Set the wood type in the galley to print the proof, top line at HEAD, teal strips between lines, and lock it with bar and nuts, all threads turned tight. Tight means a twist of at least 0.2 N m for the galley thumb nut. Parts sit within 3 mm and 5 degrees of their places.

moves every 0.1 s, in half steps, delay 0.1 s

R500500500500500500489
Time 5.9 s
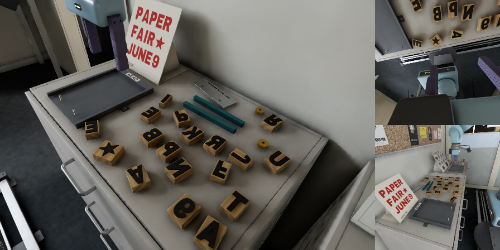C542 R460544345500600501570501429072e405460294

R505506506500502500500
R514518516500506500500
R529538533500510500500
R546560551500516500500
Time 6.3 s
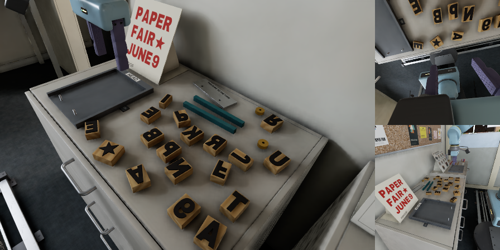C542 R462546347500600501568501427061e407460296

R557578564500520500500
R560584567500522500500
R562590566499524498500
R563596568499524498500
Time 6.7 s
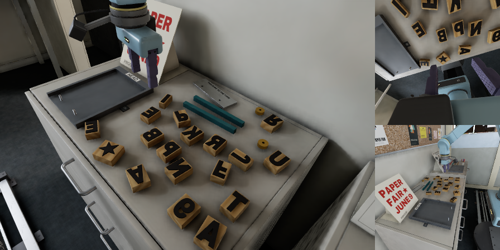C542 R474563360499600500556500417061e421469310

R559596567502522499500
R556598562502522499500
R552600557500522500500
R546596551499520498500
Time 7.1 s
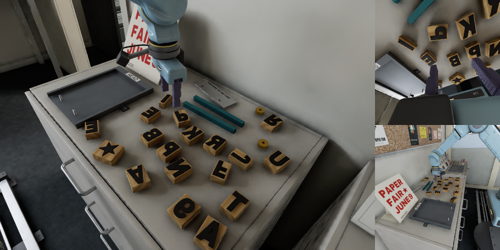C542 R487585375499600500541500409061e436485327

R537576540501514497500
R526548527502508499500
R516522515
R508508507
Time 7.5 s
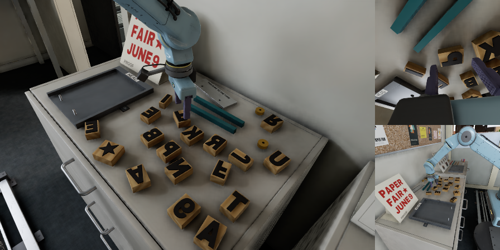C542 R494599382500600500533500406061e444500337

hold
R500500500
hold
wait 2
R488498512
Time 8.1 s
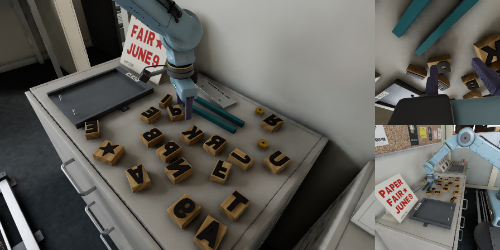C542 R494599383500600500533500406061e445502338

R477498522
R476506525
R484514517
R491512509
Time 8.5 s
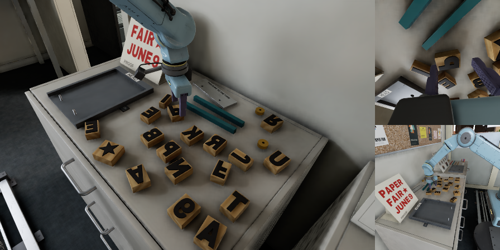C542 R491599386500600500533500406061e443502340

R495506504
hold
hold
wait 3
R503506496
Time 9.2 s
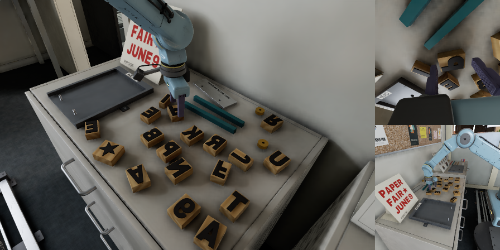C542 R490601388500600500533500406061e442503341

R504516494
R502528495
R501534497
R502526495
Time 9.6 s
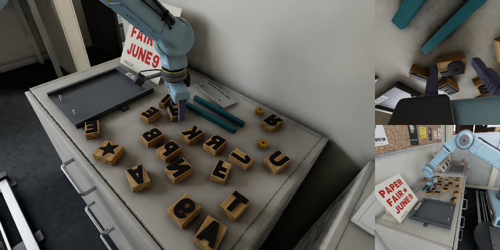C542 R490605387500600500533500406061e443504342

R502516495
hold
hold
R500502500500500500482
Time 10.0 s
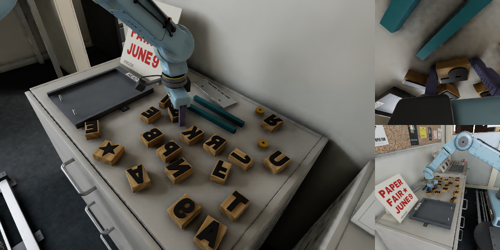C542 R490608386500600500533500406061e445506342

hold
hold
hold
hold
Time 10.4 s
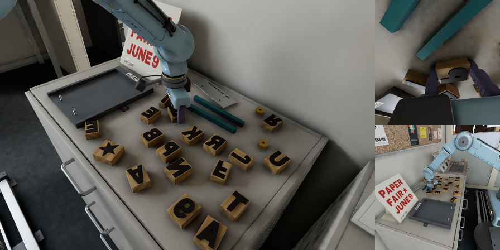C542 R490608386500600500533500406050e445506342

hold
R500500500
R500490500500500500490
R500476500
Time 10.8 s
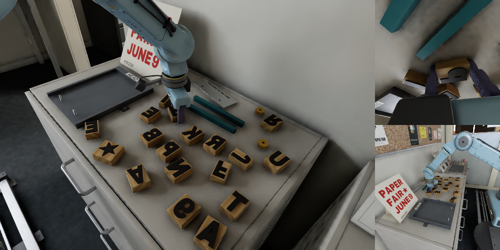C542 R490608386500600500533500406050e445506342

R500464500
R498462501498498501500
R485464505498484501500
R472470511500464500500
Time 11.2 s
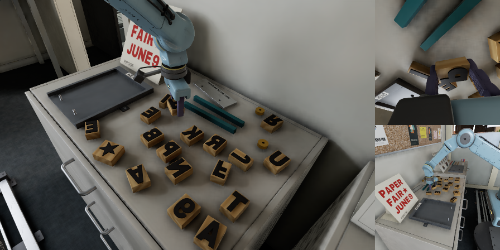C542 R490601386500600500535500406049e443503341

R457480516500438500500
R448488520500418500500
R440492522500408500500
R438492523500404500500
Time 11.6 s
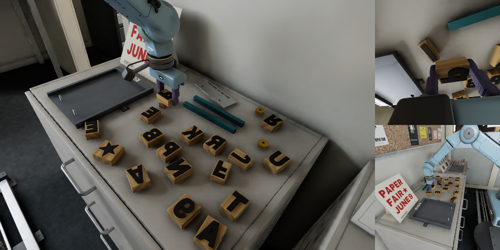C542 R481597389500600500570500429049e440498339

R438496523500404500500
R434500525501402502500
R438504523499404503500
R441508521500404500500
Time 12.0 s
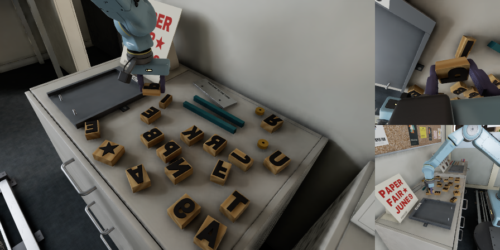C542 R466596395500600500600500503049e438495337

R445510519500406500500
R451510519500418500500
R460512514500442500500
R469512510500468500500
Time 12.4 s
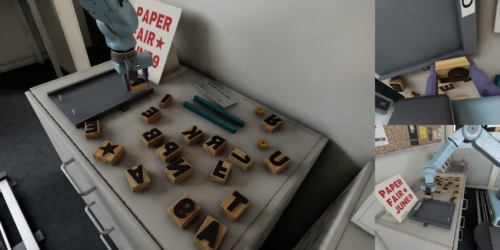C542 R454598399500600500577500563049e438496338

R483508506501488502500
R493504503501496502500
hold
hold
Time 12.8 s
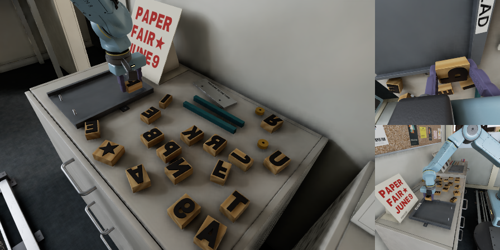C542 R451600400500600500571500570049e438496339

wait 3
R495500509499500498500
R490500516
R493508512
R499518503
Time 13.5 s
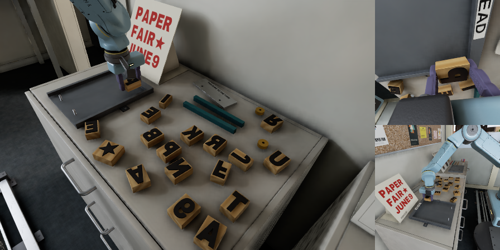C542 R450600402500600500571500570049e437497340

R500526500
R500526500
R503522496
R505516496
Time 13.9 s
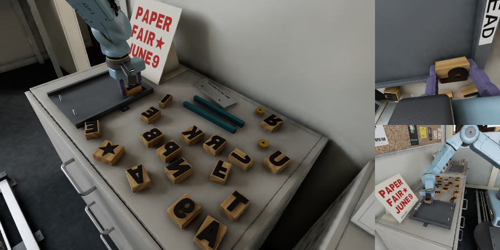C542 R450605402500600500571500570049e438500342

R503508496
hold
hold
hold
R500500500500500500510
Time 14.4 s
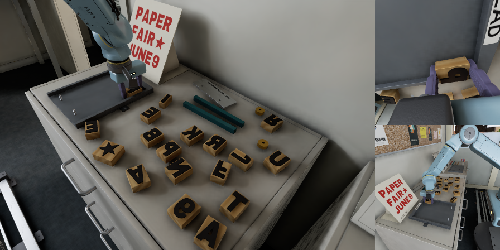C542 R451607402500600500571500570049e438501343

R500500500500500500505
hold
hold
R500498500
R499494498
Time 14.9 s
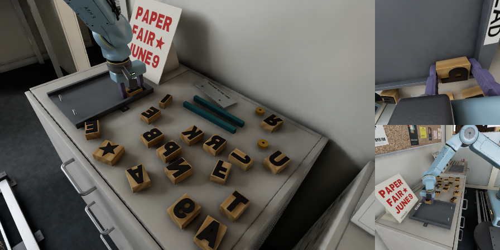C542 R451607402500600500571500570054e438501343

R499484498
R500472500
R504466489500506500500
R510468469500518500500
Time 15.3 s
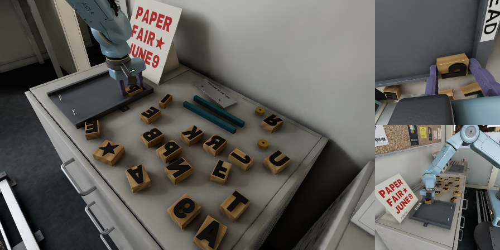C542 R450603401500600500571500570055e438499341

R518472440500542500500
R524476411500568500500
R528480391500586500506
R533486383500592500500
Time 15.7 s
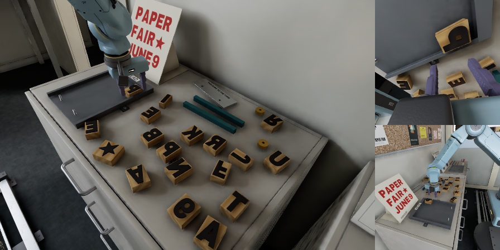C542 R453598392500600500585500552055e436489333

R534492380500594500500
R535496377500594500500
R534502380500592500500
R533510383500594500500
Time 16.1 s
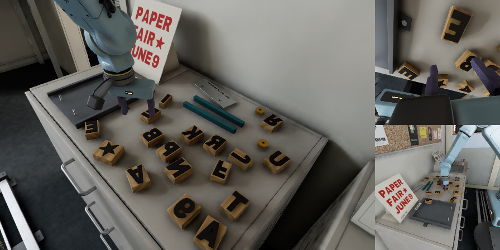C542 R461595363500600500597500476061e433480321

R531516388500590500500
R528520396498584501500
R521520419498564501500
R515518447500536500500
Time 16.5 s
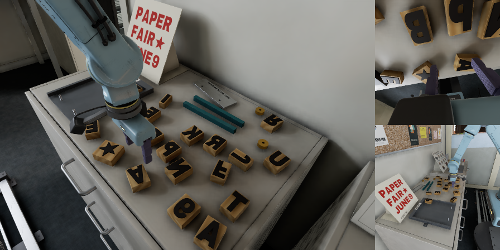C542 R468598339500600500560500420061e435477314

R509512472500514500500
R503506488
R501502497
R502500499500500500500
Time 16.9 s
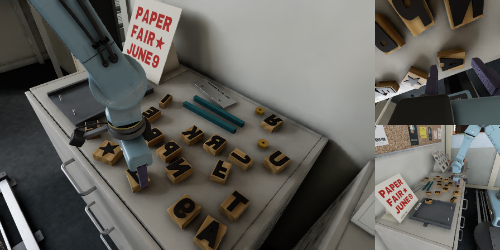C542 R470601331500600500546500411061e438478311

hold
R500500500
hold
hold
R501508497
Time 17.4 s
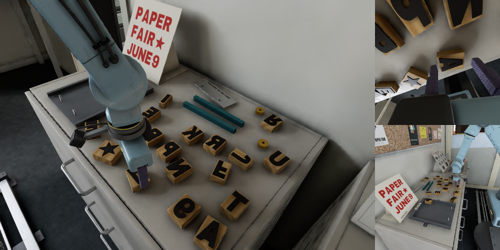C542 R471601331500600500545500411061e438478311

R502518495
R503530496
R502534499
R501540497
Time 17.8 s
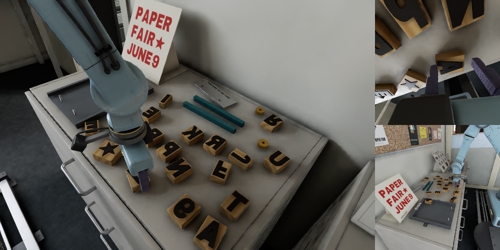C542 R471603330500600500545500411061e440479312

R502544495
hold
hold
R503502501500500500500
hold
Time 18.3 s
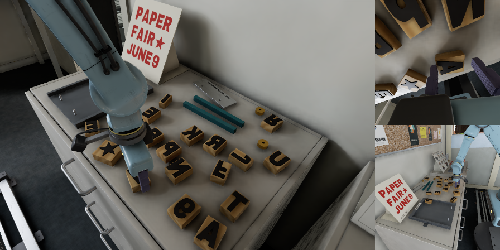C542 R471603330500600501545501411061e440479311

hold
hold
hold
R500500500
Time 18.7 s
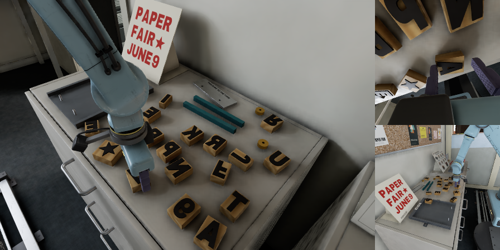C542 R471603330500600501545501411061e440479311

R500496500
R498492501
R493492503
R487496506498500501500
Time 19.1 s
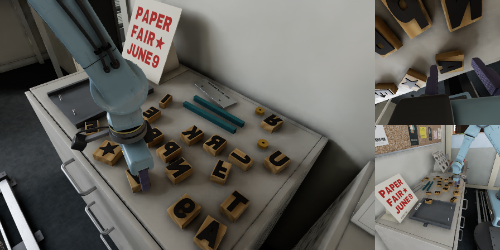C542 R471602330500600501545501411061e439478311

R492502506
R498510501
R501522497
R501530497
